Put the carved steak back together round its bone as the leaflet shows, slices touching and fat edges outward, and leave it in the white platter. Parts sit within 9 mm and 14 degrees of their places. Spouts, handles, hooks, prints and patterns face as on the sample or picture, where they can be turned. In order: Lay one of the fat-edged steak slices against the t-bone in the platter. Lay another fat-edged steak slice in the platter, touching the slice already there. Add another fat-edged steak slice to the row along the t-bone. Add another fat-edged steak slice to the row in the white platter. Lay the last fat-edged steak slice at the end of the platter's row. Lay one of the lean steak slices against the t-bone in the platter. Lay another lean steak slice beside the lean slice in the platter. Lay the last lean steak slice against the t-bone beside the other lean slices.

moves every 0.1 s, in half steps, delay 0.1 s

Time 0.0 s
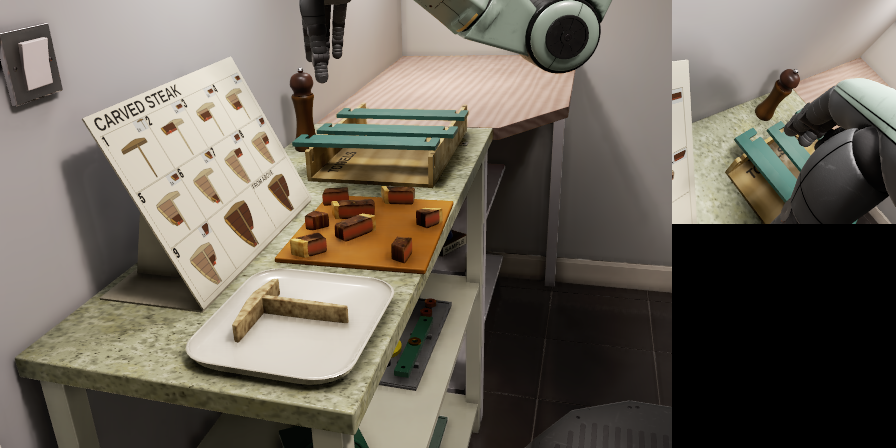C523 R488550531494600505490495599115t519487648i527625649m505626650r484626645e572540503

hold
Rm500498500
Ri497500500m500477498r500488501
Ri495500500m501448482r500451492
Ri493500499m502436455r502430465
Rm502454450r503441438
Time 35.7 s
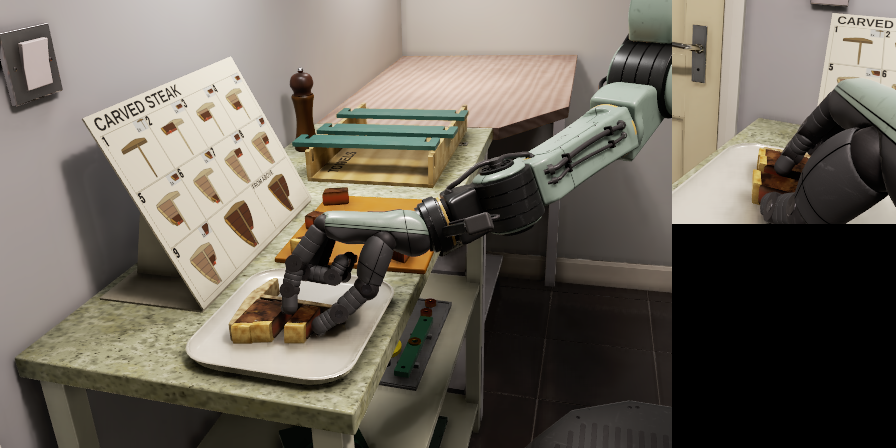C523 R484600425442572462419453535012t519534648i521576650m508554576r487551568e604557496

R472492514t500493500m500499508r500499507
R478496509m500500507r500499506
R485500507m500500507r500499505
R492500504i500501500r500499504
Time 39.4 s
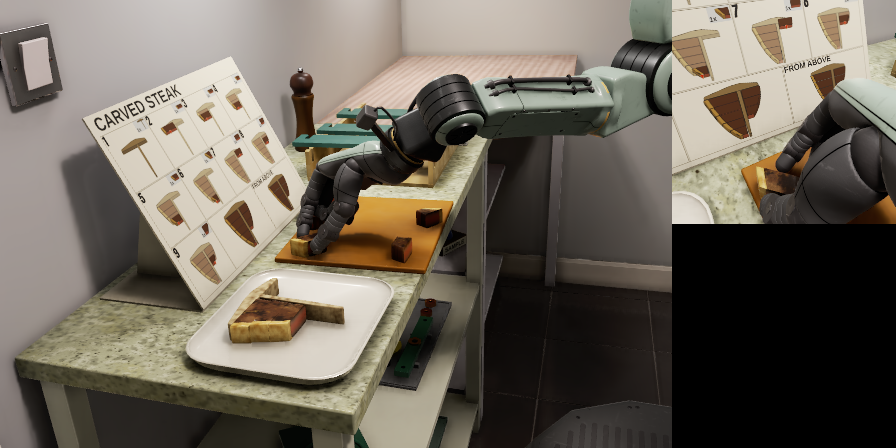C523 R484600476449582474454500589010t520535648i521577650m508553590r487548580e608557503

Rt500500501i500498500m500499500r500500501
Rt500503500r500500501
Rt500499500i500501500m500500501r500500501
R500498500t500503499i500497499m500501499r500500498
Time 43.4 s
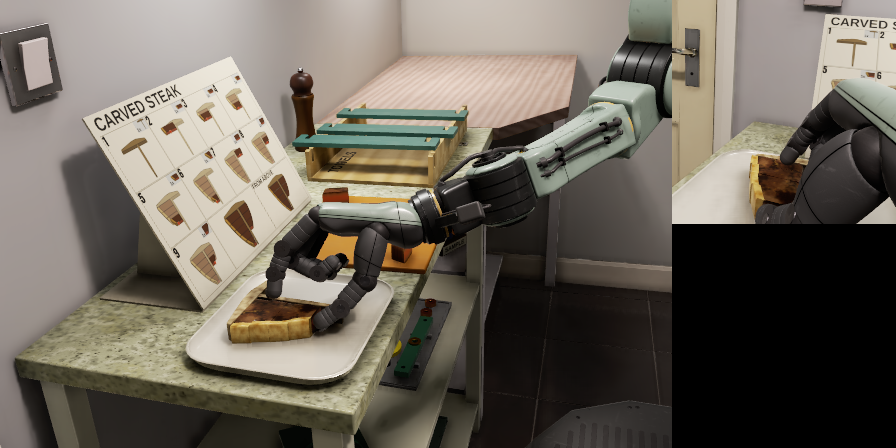C523 R483598427442571461419453536027t519524648i519589650m508551587r487549579e605557497

Rm500501502
R502498501
R510482501503504499500t500501500
R520464505506508500500
R526452517515514501500
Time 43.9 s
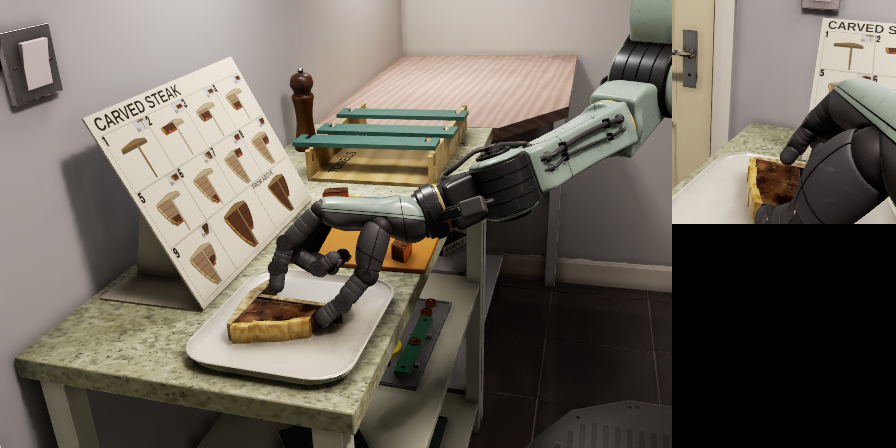C523 R484595427441572463420453537028t519523649i519589650m508552589r487548580e605557498

R531450534522520499500
R532456543524524498500
R533468547525526496500
R531478546525526494500
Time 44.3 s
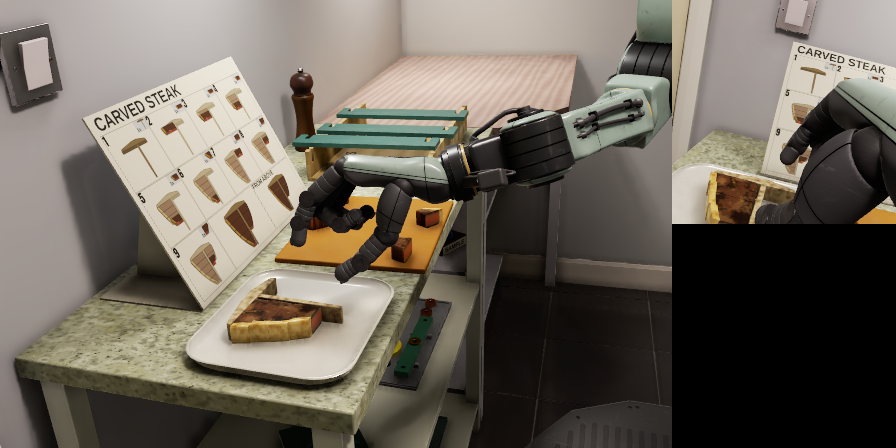C523 R491585436438576484425448541028t519524649i519589650m508552589r487548580e608557499

R527484545524526491500
R523488544523526489500
R524490542522526486500
R524494542520526484500
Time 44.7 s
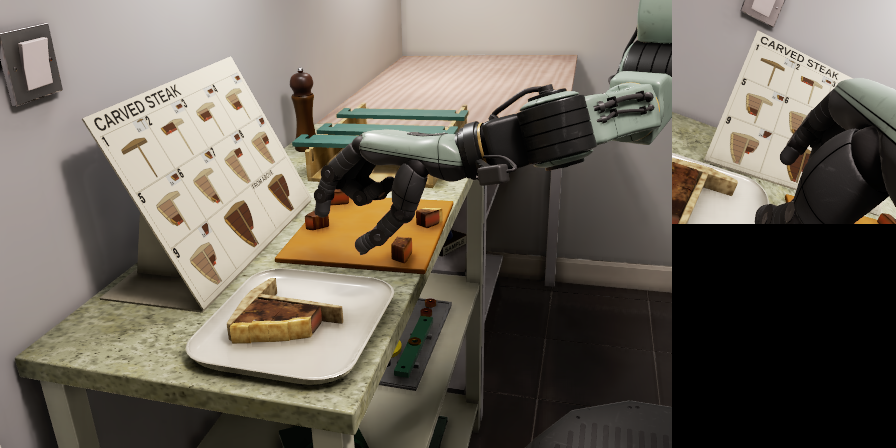C523 R497582447443581509430446546028t519524649i519589650m508552589r487548580e608557498

R521496543519526481500
R519496543516526478500
R519498543513526475500
R519500544509524473500
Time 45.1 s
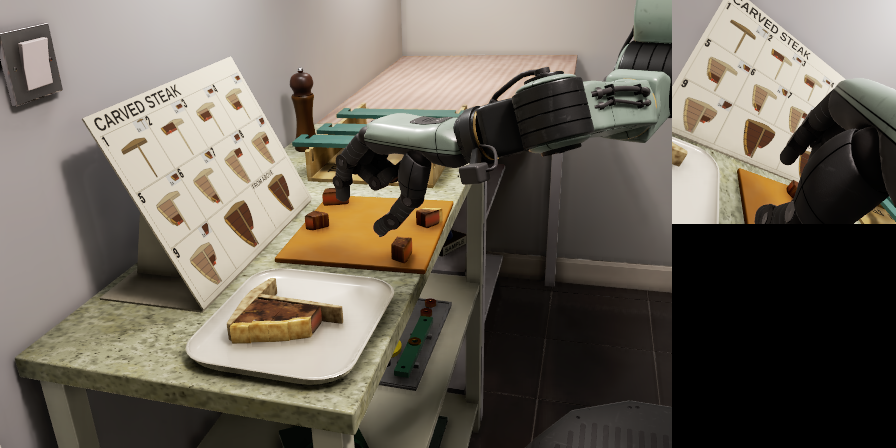C523 R503582457459586529431450553028t519524649i519589650m508552589r487548580e605557494

R521500545506522470500
R522502548502520469500
R523504550500518470500
R525506557496518469500
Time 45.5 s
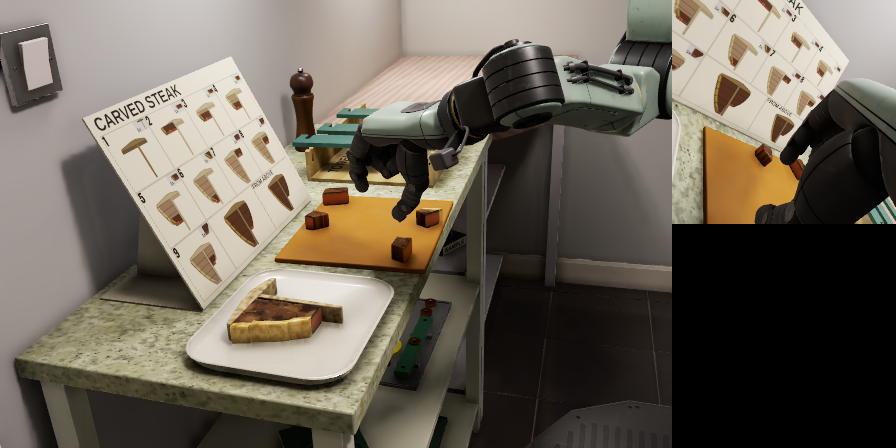C523 R509583467483592536431463562028t519524649i519589650m508552589r487548580e601556492

R526510562491516470500
R532516568486516472500
R536520574483516475500
R538528574482514479500
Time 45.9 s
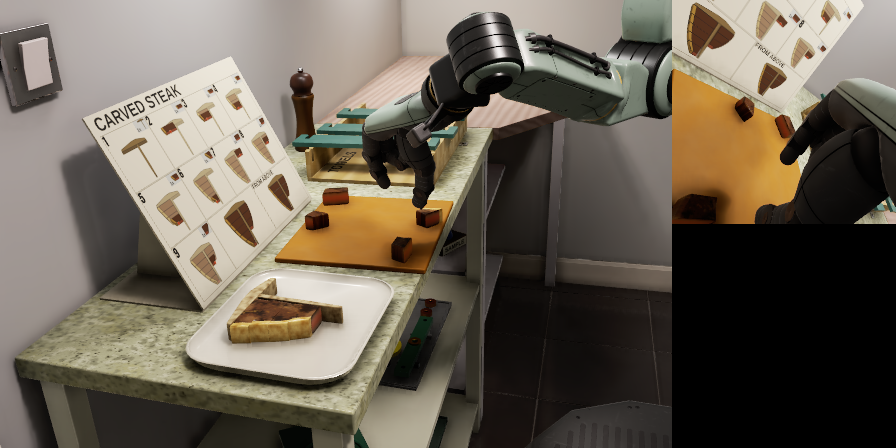C523 R517586481508596528433484573028t519524649i519589650m508552589r487548580e601556495

R538536568484512486500
R528536548490510492500
R515530524496506494500
R506518508
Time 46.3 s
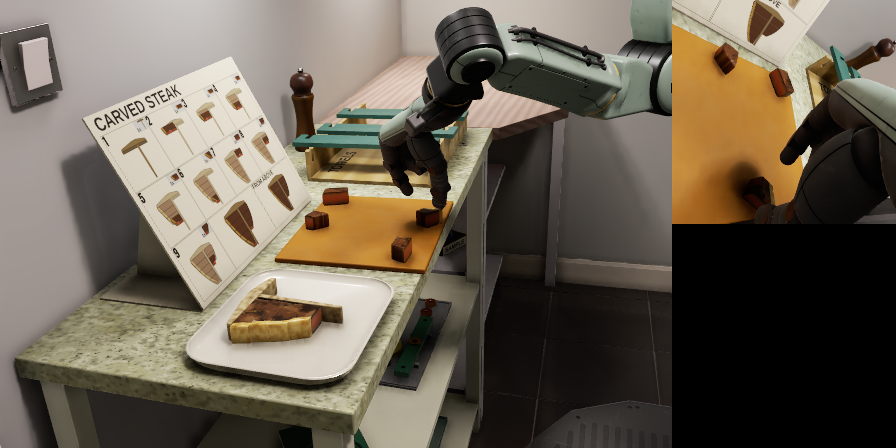C523 R524593493519597516439499579028t519524649i519589650m508552589r487548580e608557502

hold
hold
hold
R501508503t500504500i500497501
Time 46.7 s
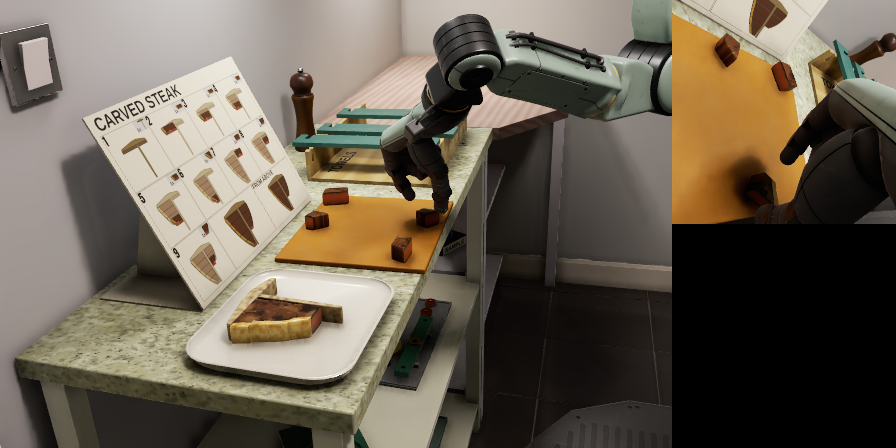C523 R524594494520597516439500579028t519524649i519589650m508552589r487548580e608558503

R505518504t500508500i500494501
R505522504t500510500i501491500
R503520503t500511500i501489500
R501514503t500505500i501493500
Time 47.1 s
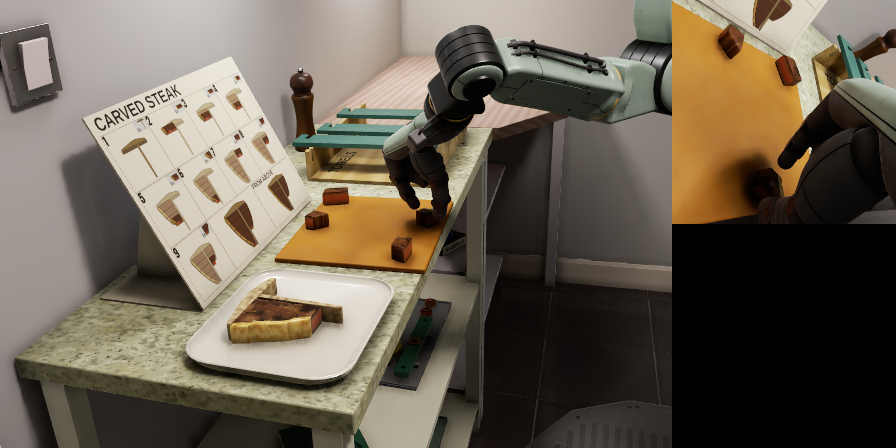C523 R525598494520597516439499579016t519532649i520582650m508552589r487548580e610558503

R502508501t500504500i501494500
Rt500501499
Rt501506498i501494498m500500498r500500498
Rt500503500i500498500m500500501r499500500
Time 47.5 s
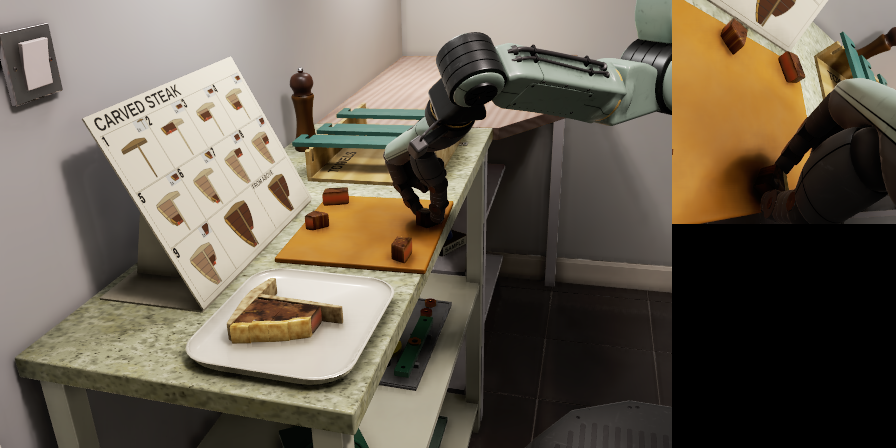C523 R526600494520597516439499579008t520537649i521575650m508552589r487548580e611558504

Rt500503499i500497499m499500500
R500496500t500506498i501493498m500500497r500500498
R498482499498496499500i501492498r501500496
R497466497499490497500t501506498m500500496
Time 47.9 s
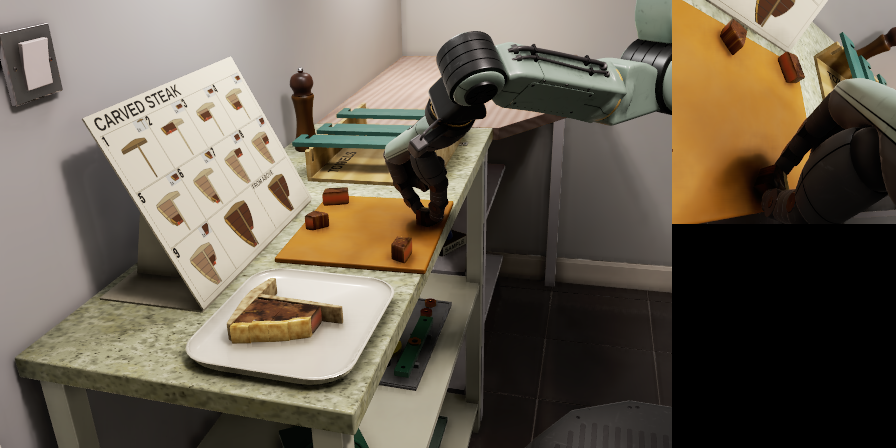C523 R526599494520597516438500579005t519538648i521573650m508553587r486548578e611558504

R497462490501480496500m500500496r500500497
R495468484504470493500m500500496r500500497
R492474480505466491500m500500496r500500497
R489476475506466489500m500500496r500501497
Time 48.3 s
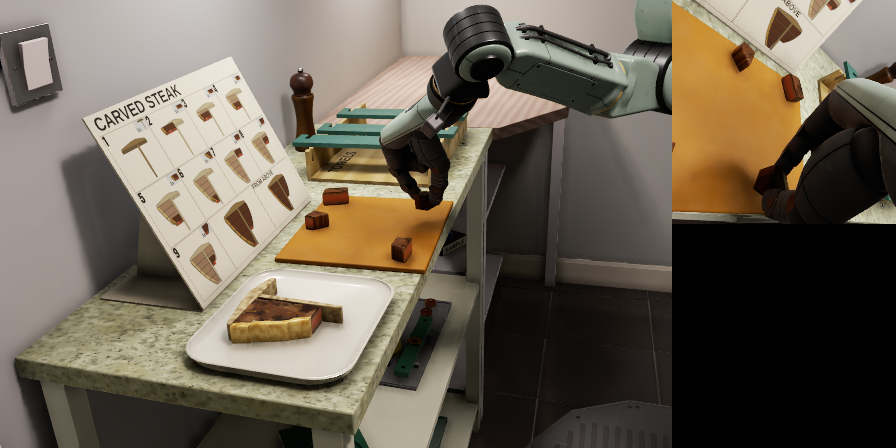C523 R525591492521595521426501567005t520538648i521572650m508553582r487548574e610558503

R490482473508464490500m500500496r500501497
R488486473508464490500
R490488473508466490500m500501497r500501497
R491490471508466490500
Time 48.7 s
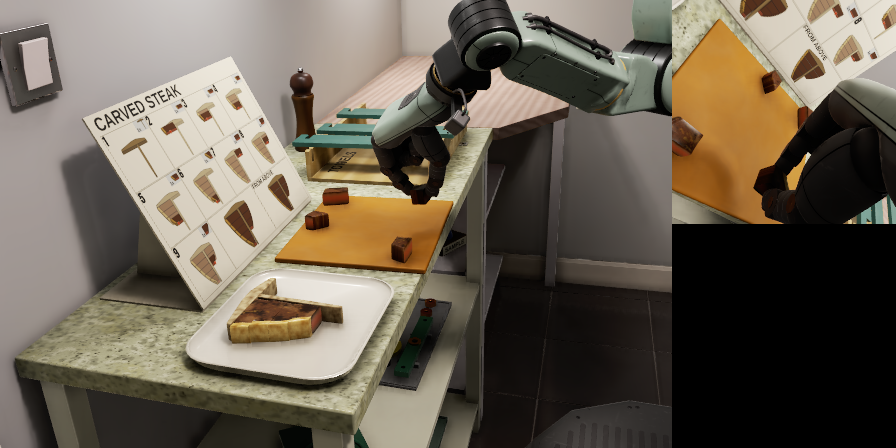C523 R522587487521592533411505545005t520538648i521572650m508553578r487549570e608558502

R491492471508464490500
R491494471510464491500r500502499
R491496471510466491500
R490496473510466491500
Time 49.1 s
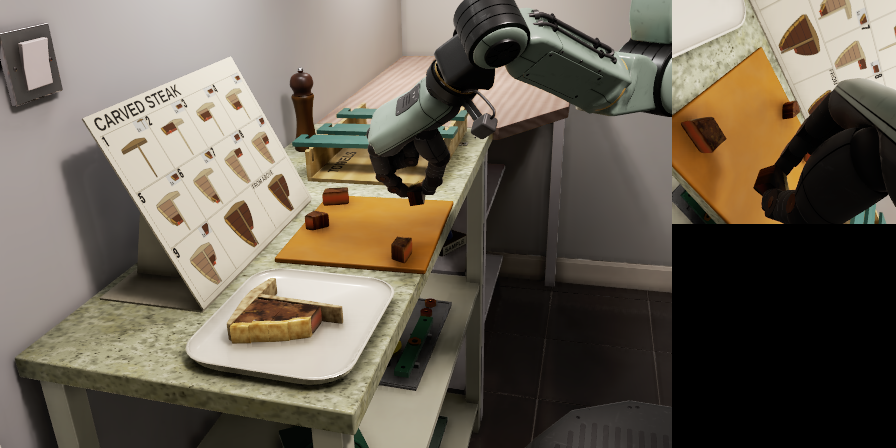C523 R520586481517588545402510519006t520538648i521572650m508554576r487551568e607557501

R492496474510466491500
R492498474510466491500
R492498474509466492500
R492498474509464492500
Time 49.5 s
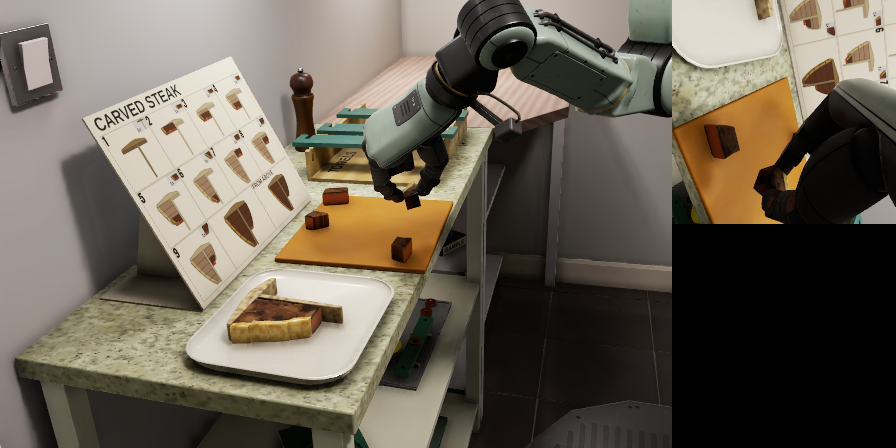C523 R518585475511583555401516495006t520538648i521572650m508554576r487552568e605557499

R494498475509464492500
R494500475509464492500
R493500477509466492500
R493500477509466492500
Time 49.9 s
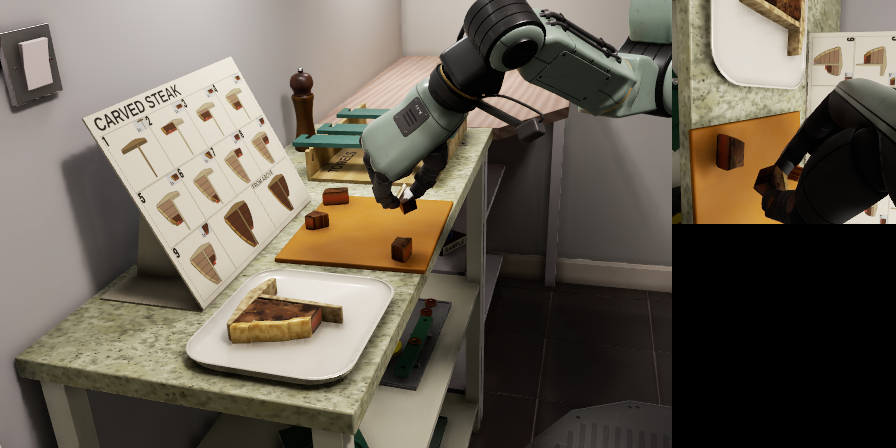C523 R516584470499578563408523469006t520538648i521572650m508554576r487552568e605557498

R493500477508464494500
R493500477508464494500
R495500477506464494500
R495500477506464494500
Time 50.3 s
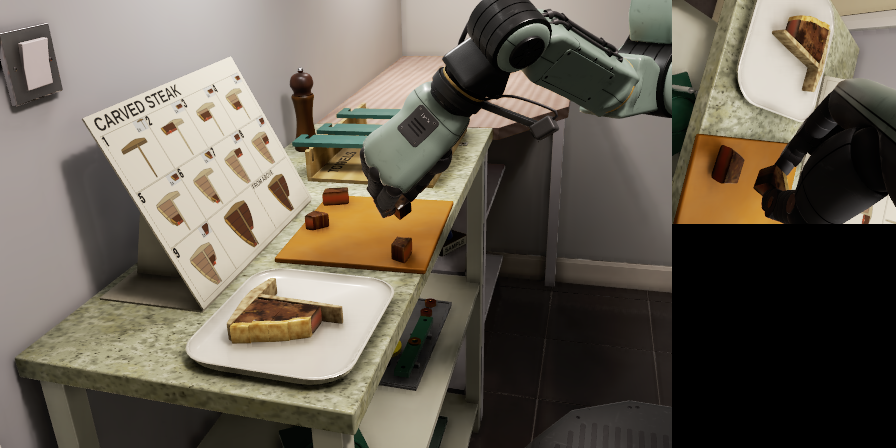C523 R513584465485574566420531448006t520538648i521572650m508554576r487552568e605557498

R493500477506464494500
R493502477506464494500
R493502478506464494500
R493500478506464494500
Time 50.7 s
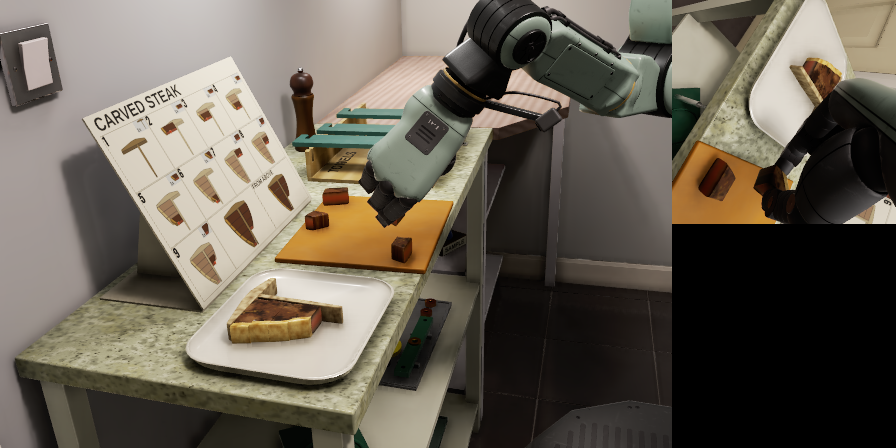C523 R511584459470571564439538430006t520538648i521572650m508554576r487552568e605557498

R491500476504464493500
R493502477505464491500
R493502478505464491500
R491502476503464492500
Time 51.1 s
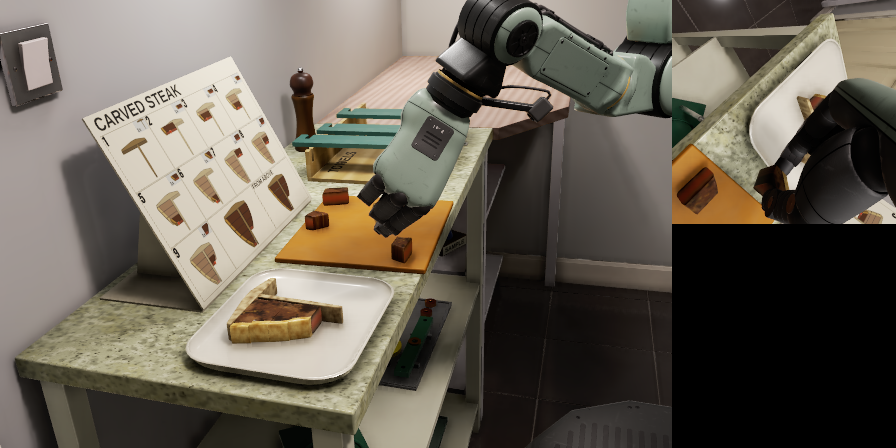C523 R509585454457570557463544418006t520538648i521572650m508554576r487552568e604557497

R491502476503464492500
R491500478503464491500
R489500475503464491500
R489502475503464491500
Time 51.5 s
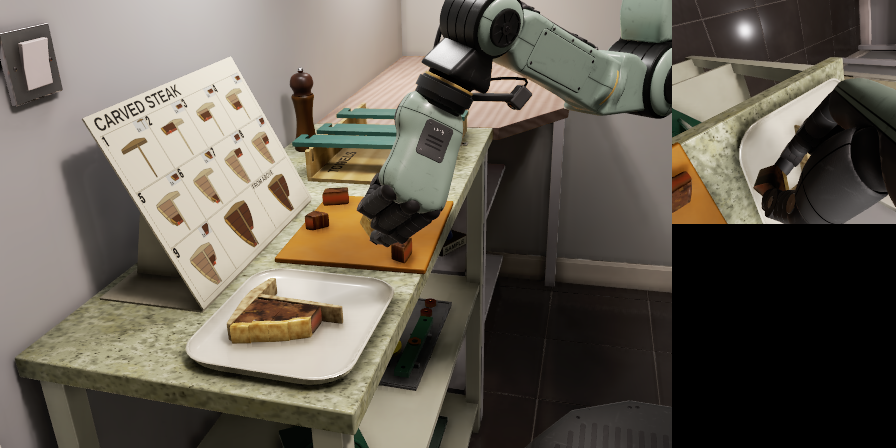C523 R507585448447572545490548413006t520538648i521572650m508554576r487552568e601556496

R489504475503464491500
R489504475501464490500
R488502475502466488500
R488502475502466488500
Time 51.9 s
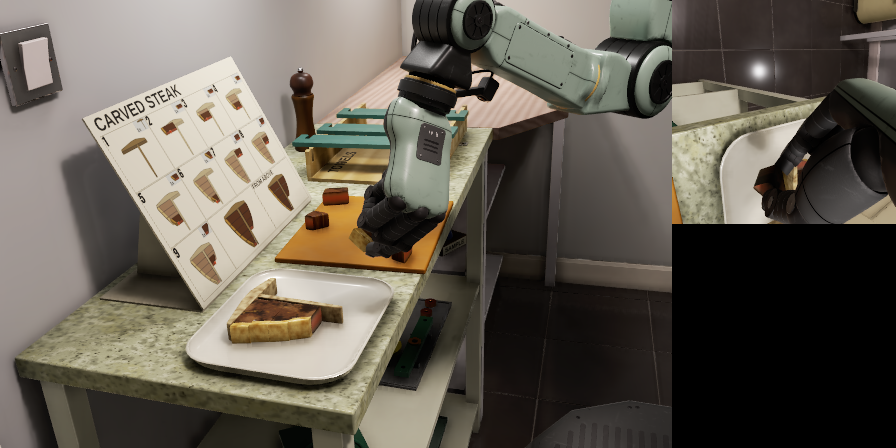C523 R504586442442575532518550415006t520538648i521572650m508554576r487552568e595555493

R486504472503464491500
R486506472503464491500
R488506473504464489500
R486504474504464489500
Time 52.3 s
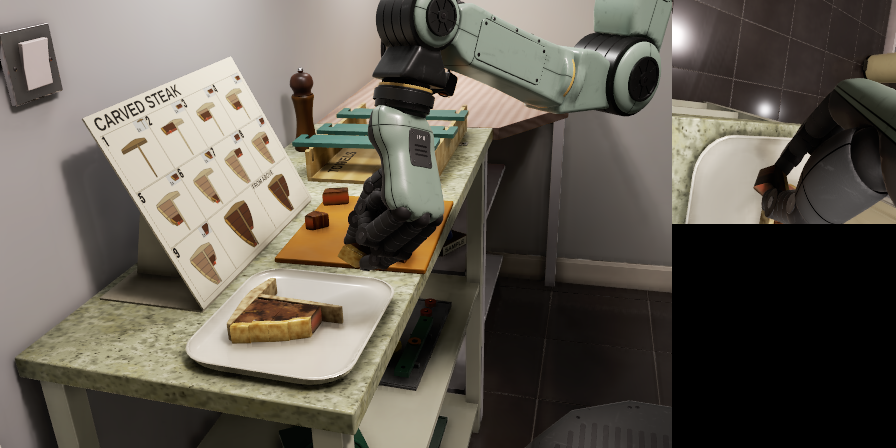C523 R501587435441579518544549425006t520538648i521572650m508554576r487552568e587553489

R484506471504466489500
R486506472503468491500
R493504483502480494500
hold
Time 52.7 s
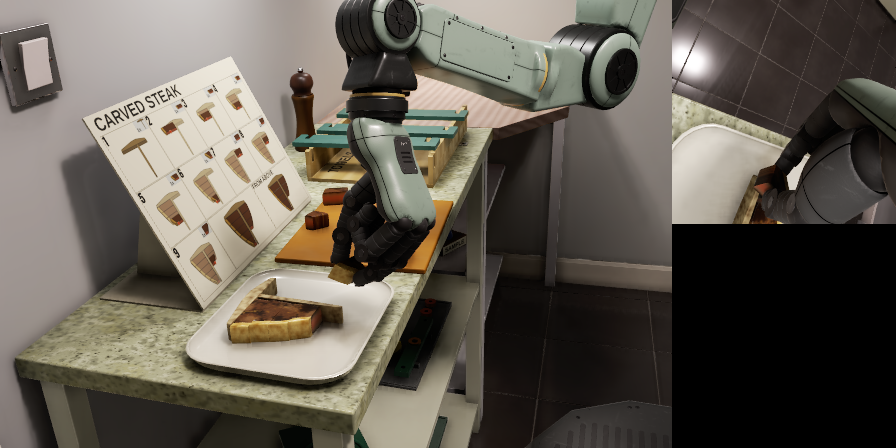C523 R498589429444583506565547440006t520538648i521572650m508554576r487552568e578549484

hold
hold
R494506487503484497500
R486512474504468493500
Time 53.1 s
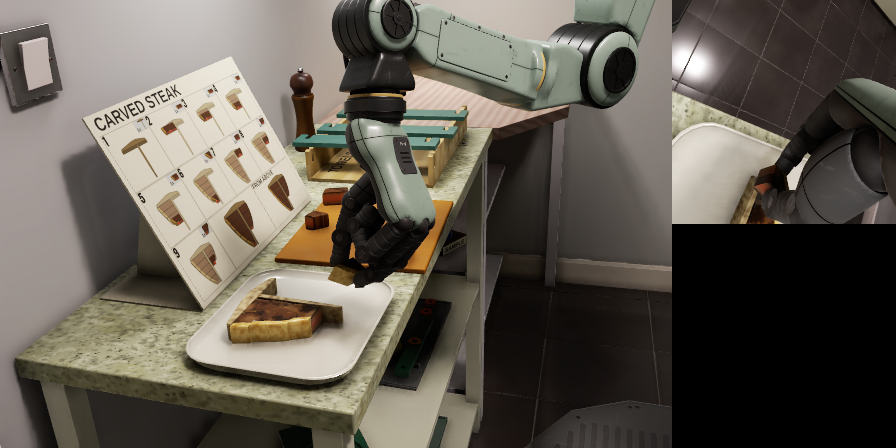C523 R498589428445583505566547442006t520538648i521572650m508554576r487552568e577548483

R485514470504464493500
R488518475505468498500
R493516485504476499500
R498512493503484499500
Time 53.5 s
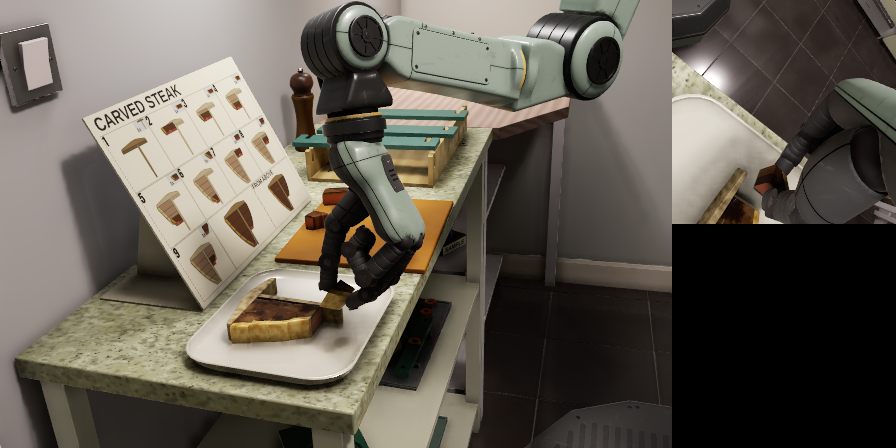C523 R495593422448585495580547463006t520538648i521572650m508554576r487552568e570544478

R499508497500490500500
R498502499
hold
hold
R500514506t501504499i501495498
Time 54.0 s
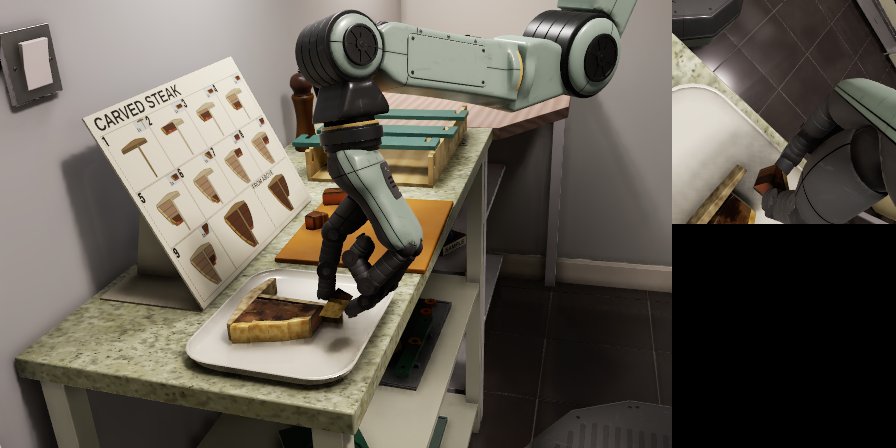C523 R495594421449585492582547468006t520538648i521572650m508554576r487552568e569543477

R498526512499500497500t500501500i500498500
R499526510t500499500i500501500
R501516504
R500504500t500499500i500501500
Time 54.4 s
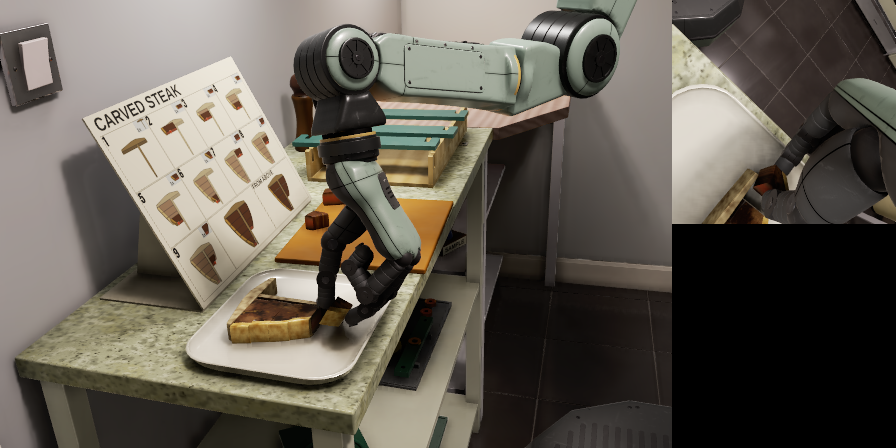C523 R495598423450586491583545468007t520537648i521573650m508554576r487552568e569543478

R497498501i500501500
R490494505t500497500i499503500
R483492507t500493500i499508500m500499503r500498503
R476490509t500489501i499511500m500497505r500497507
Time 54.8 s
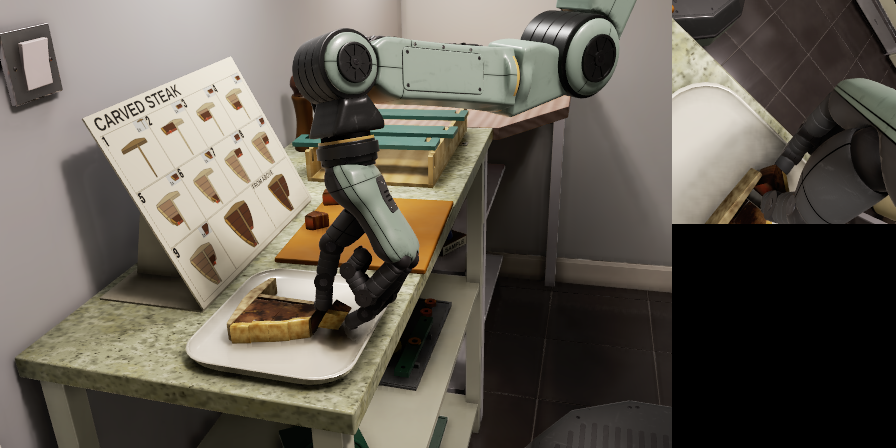C523 R494599423450586491583546468010t520536648i521575650m508554576r487552568e569543478

R473492512t500489501i499511500m500499509r500497508
R480496510t500493501m500500507r500499507
R487498506t500498500m500501507r500500505
R492500504m500500503r500500503
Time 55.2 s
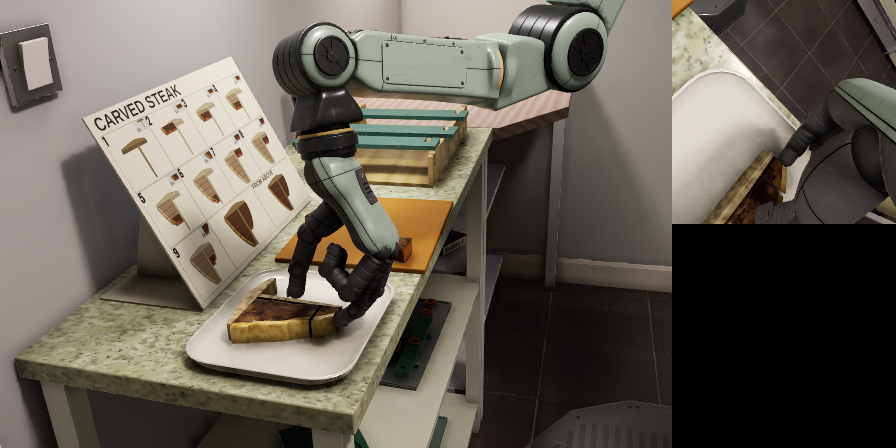C523 R489597425450586491583545468027t519524649i520588650m508552585r487549576e565541478

Rm500500503
Rr500500501
Rt500499500
R501496503
R508478507497504501500
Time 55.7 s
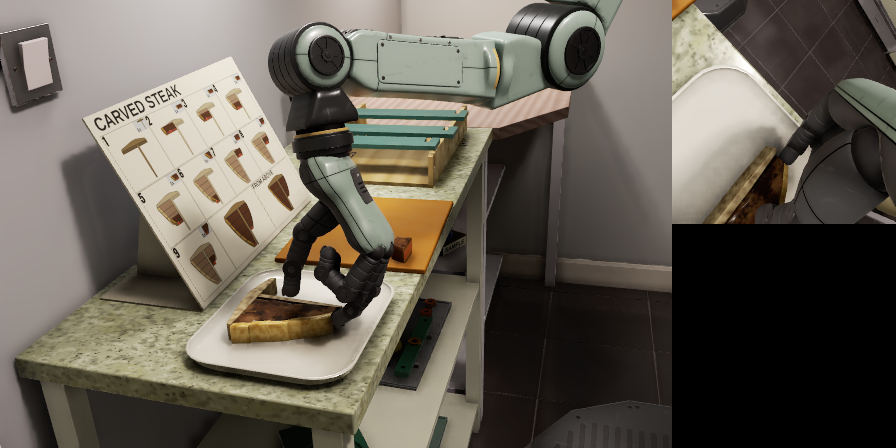C523 R488597426450586491583545468027t519524649i520589650m508552589r487549579e564540478

R513458517495508502500
R515450543492512506500
R513454568489514509500
R513462587485518514500
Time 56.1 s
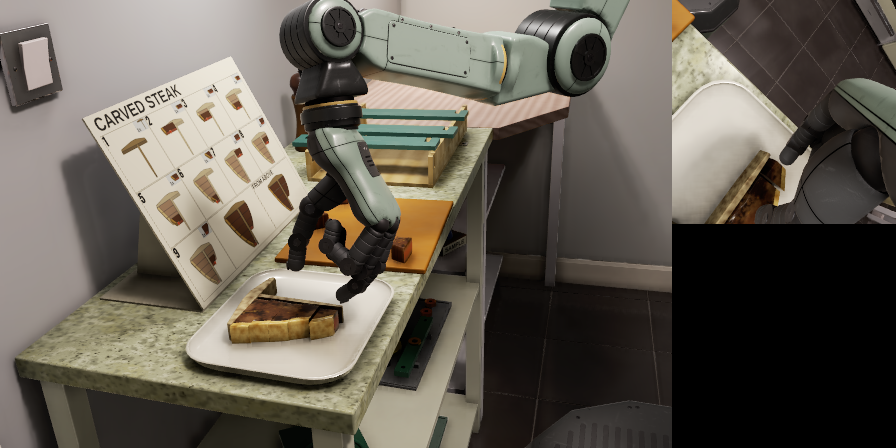C523 R490589431447584491580546462028t519523649i520589650m508552589r487549580e568544482

R512472601481520519500
R511482609479522518500
R508488613478522516500
R507494608477524511500
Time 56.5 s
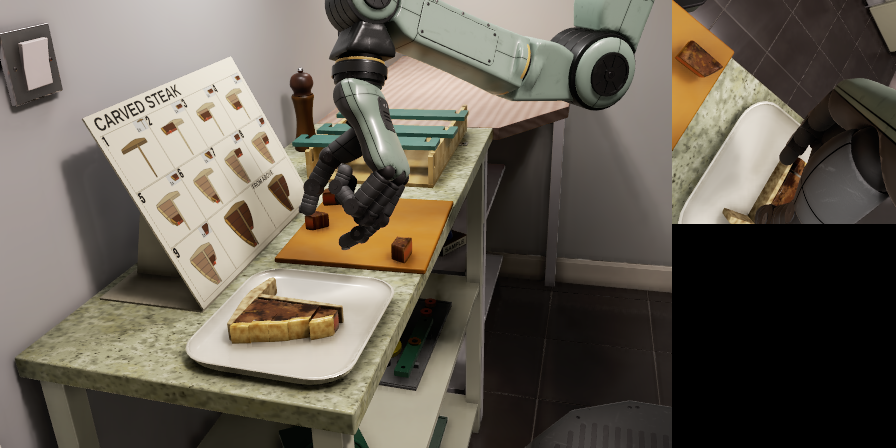C523 R492582451436576488567548444028t519523649i520589650m508552589r487549580e583552496

R505498603475528504500
R504502594478530497500
R504504586480532491500
R501504577484532486500
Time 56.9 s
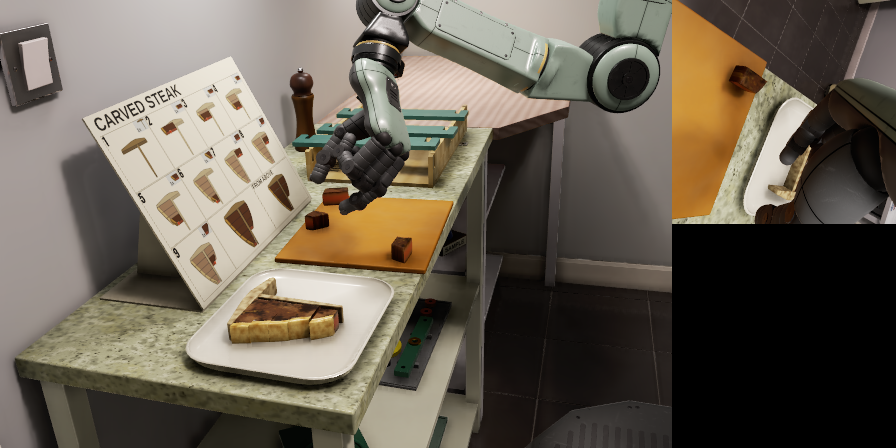C523 R493581474431572488553538424028t519523649i520589650m508552589r487549580e594556505

R501504572485530482500
R498504567486528478500
R499506565489526475500
R499508565491526476500
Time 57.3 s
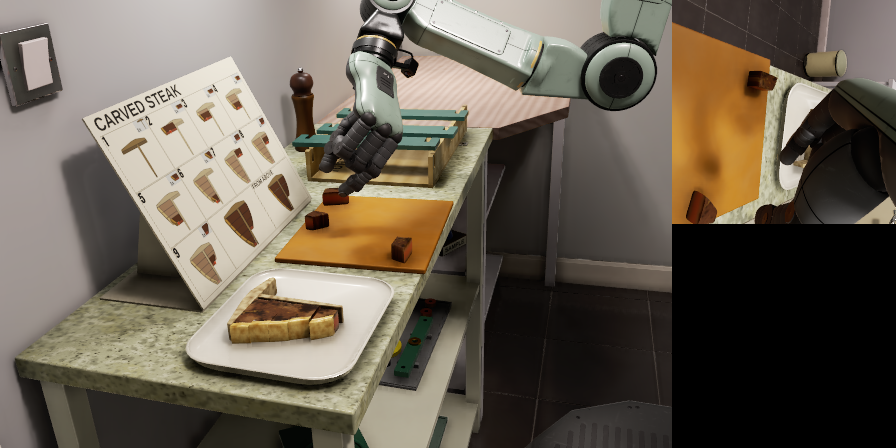C523 R494582490439579493537521410028t519523649i520589650m508552589r487549580e594556509

R499510565492526474500
R498512567491526471500
R495514570493526472500
R494522572494526473500
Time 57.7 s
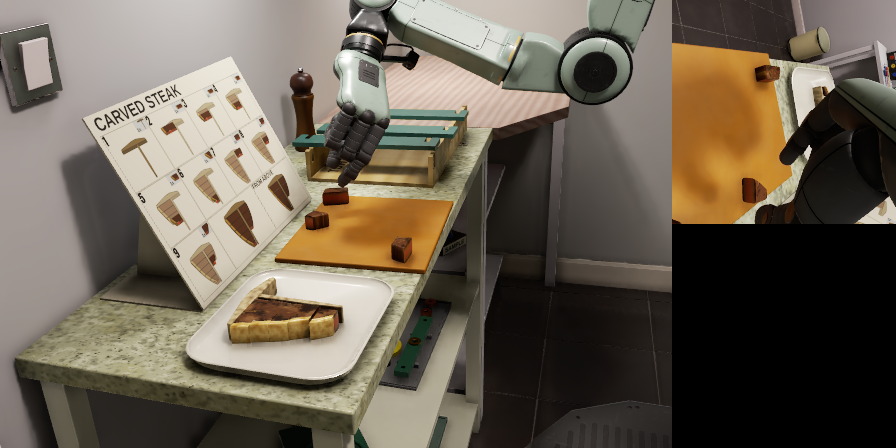C523 R495585505455589497522508403028t519523649i520589650m508552589r487549580e588554513

R494528572494524475500
R493532557496520482500
R493532533498514489500
R495524513500508494500
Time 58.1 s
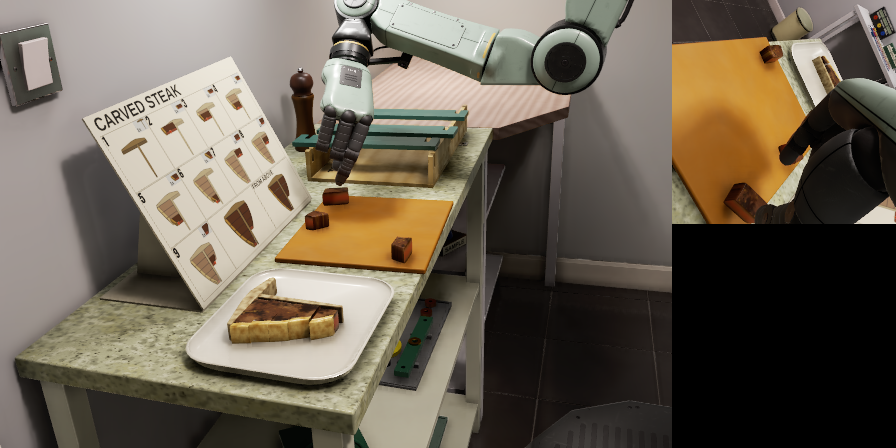C523 R494591520472596498505500400028t519523649i520589650m508552589r487549580e582551519

hold
R498500499
hold
hold
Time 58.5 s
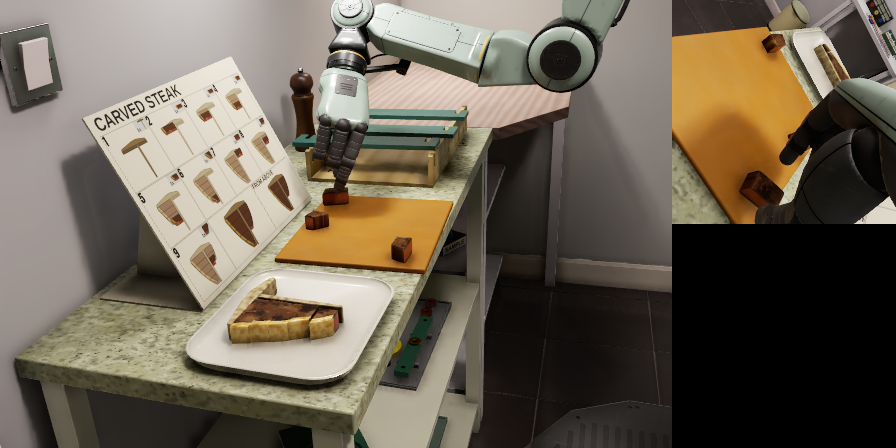C523 R493594522475597499501500400028t519523649i520589650m508552589r487549580e581551520

hold
R498510499t500503500i500497500
R494520500t500506500i500493500
R493524502t500510500i501490500
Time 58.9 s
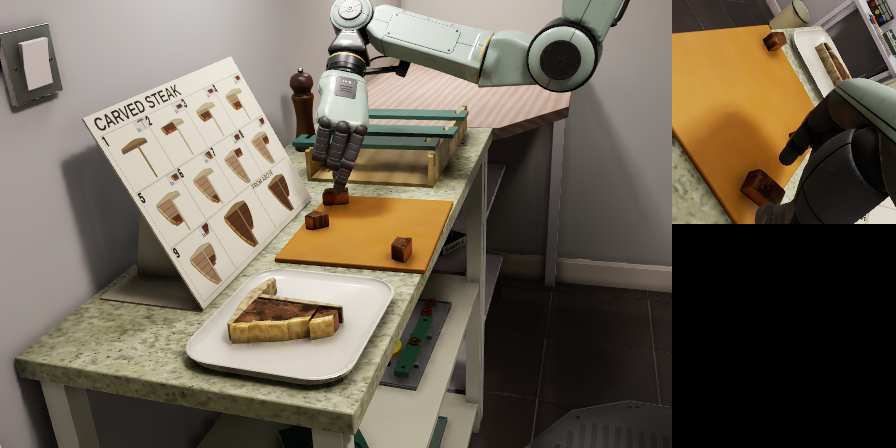C523 R493596522474597499501500400026t519525649i520587650m508552589r487549580e581551520

R493522502t500511500i501489500
R497516501t500511500i501494500
R500510500t500504500i501494500
Rt500503500
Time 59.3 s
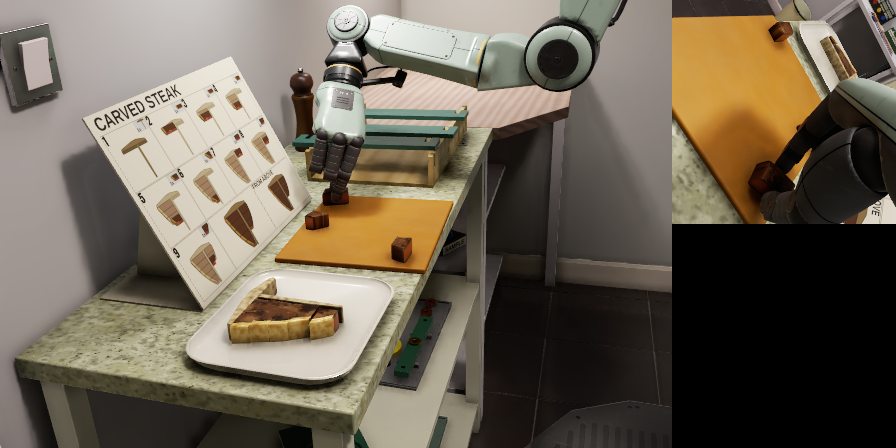C523 R492600522474597499501500400008t520537649i521577650m508552589r487549580e580551520

Rt500502499i500495499
Rt501506498i501493498m500500497r500500497
Rt501507498i501493498m500500496
R500496500t500508498i501493498r500500496
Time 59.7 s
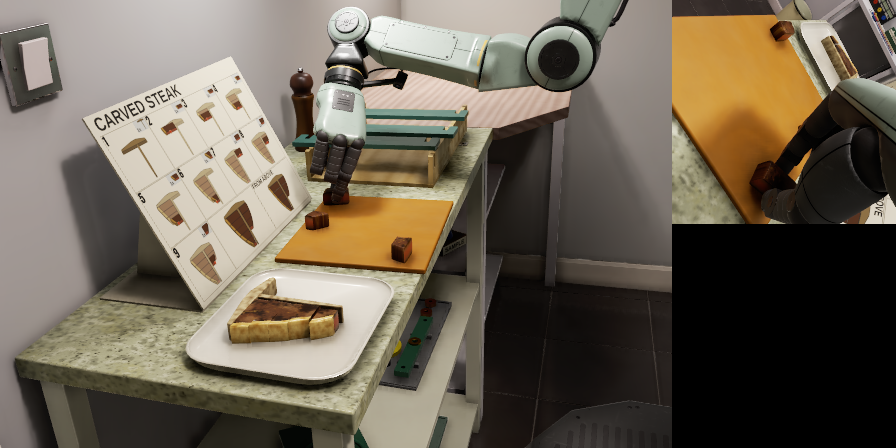C523 R492600522474597499501500400005t520538648i521573650m508552587r487549578e580551520

R499478497499504502500m500500496r500500497
R499460491499510504500m500500496r500500497
R501454479499518510500t501507498i501493498m500500496r500500497
R498456468497526516500m500500496r500501497
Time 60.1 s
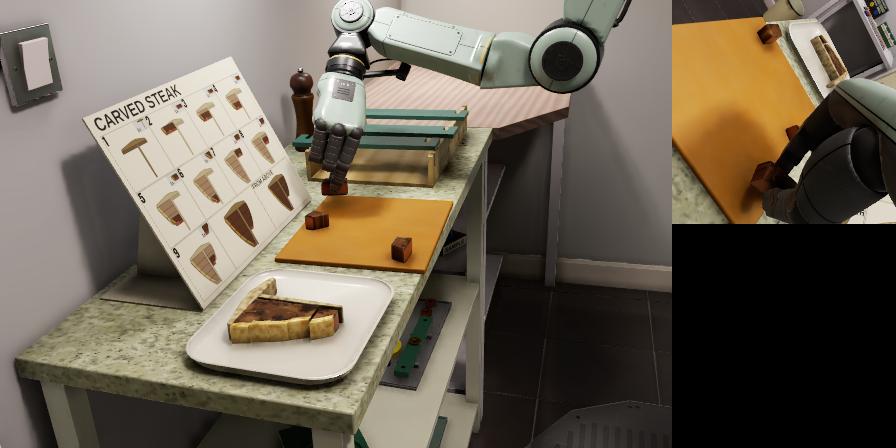C523 R491594521472596500496499400005t519539648i521573650m508552582r487549574e581551519

R498466457495530520500
R497476453495532521500m500500496r500501497
R497486453494530523500
R497490453494530523500m500501497r500501497
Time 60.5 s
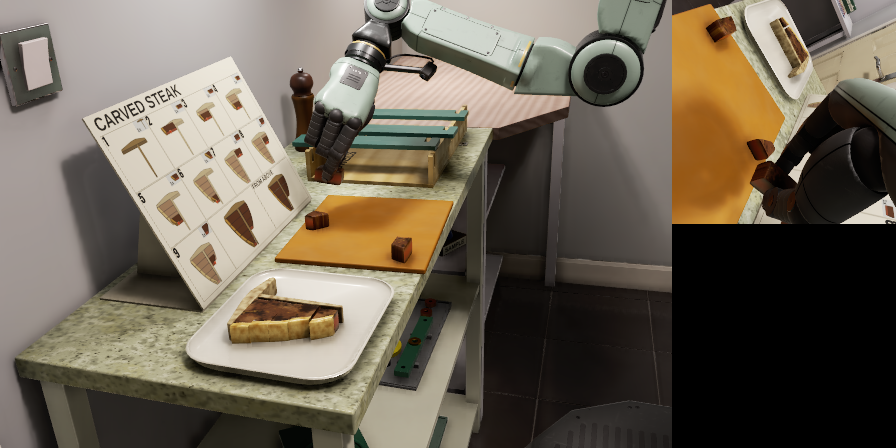C523 R490587512459591506474494404005t519539648i521573650m509553578r487550570e594555513

R497492454494530523500
R497494454494530523500
R497496454495530521500
R496498456495532521500
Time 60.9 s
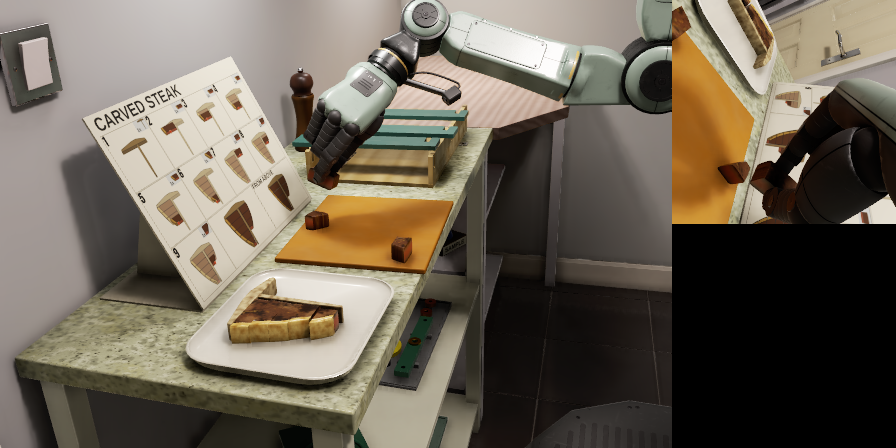C523 R489585502447584513454485413005t519539648i521573650m509554576r487551568e610558507

R496500456495532521500
R498500457495530521500
R496502461494526517500
R497502465495522515500
